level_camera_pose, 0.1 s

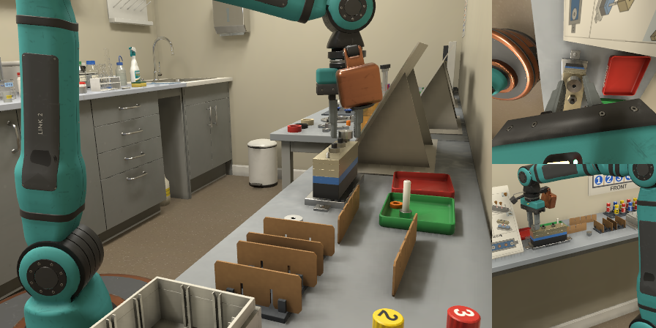R 188 142 812, 0 100 0, 99 0 -12, 33. Camera 244, -1 24 97, 100 4 0
R547535453500600500599500488033

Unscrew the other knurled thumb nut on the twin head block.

R547536453500600500572500431033
